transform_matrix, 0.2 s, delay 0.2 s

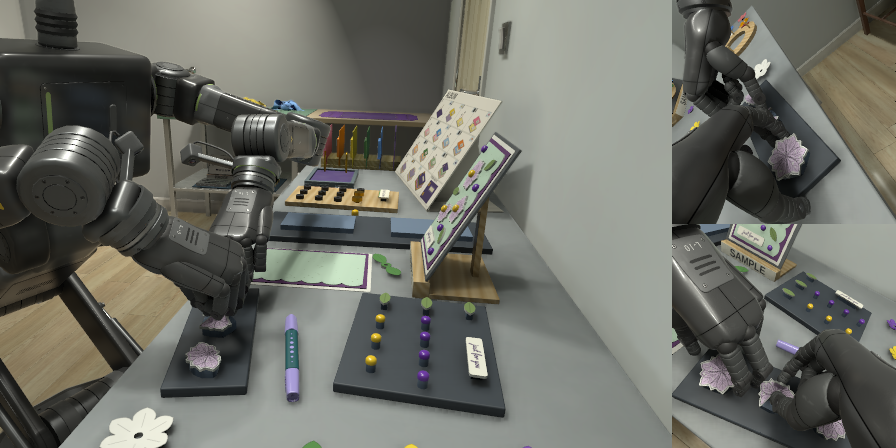R 569 -148 43, -20 27 -94, 79 61 1, 1, tips 15 38 123, 16 63 125, 6 44 67, -10 41 59, -21 41 54. L 523 -77 24, 3 -5 -100, -42 90 -6, 67, tips 15 -6 125, 24 -88 125, 6 -88 125, -10 -40 66, -22 -39 59. Base. Camera 956 -508 325, -50 80 -32, 84 54 3
right matrix: -0.577 0.791 -0.204 0.569 0.743 0.612 0.273 -0.148 0.340 0.006 -0.940 0.043; gripper: 0.001; thumb: 0.015 0.038 0.123; index: 0.016 0.063 0.125; middle: 0.006 0.044 0.067; ring: -0.010 0.041 0.059; little: -0.021 0.041 0.054
left matrix: -0.906 -0.421 0.029 0.523 -0.422 0.905 -0.051 -0.077 -0.005 -0.059 -0.998 0.024; gripper: 0.067; thumb: 0.015 -0.006 0.125; index: 0.024 -0.088 0.125; middle: 0.006 -0.088 0.125; ring: -0.010 -0.040 0.066; little: -0.022 -0.039 0.059
base: 0.000 0.000 0.000

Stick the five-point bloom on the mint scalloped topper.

right matrix: -0.576 0.790 -0.209 0.568 0.744 0.613 0.267 -0.148 0.339 -0.001 -0.941 0.035; gripper: 0.004; thumb: 0.014 0.036 0.124; index: 0.015 0.065 0.125; middle: 0.006 0.044 0.071; ring: -0.010 0.040 0.063; little: -0.021 0.040 0.057
left matrix: -0.906 -0.423 0.014 0.523 -0.423 0.905 -0.034 -0.076 0.002 -0.037 -0.999 0.017; thumb: 0.015 -0.007 0.125; middle: 0.006 -0.089 0.127; ring: -0.010 -0.041 0.066; little: -0.021 -0.039 0.060
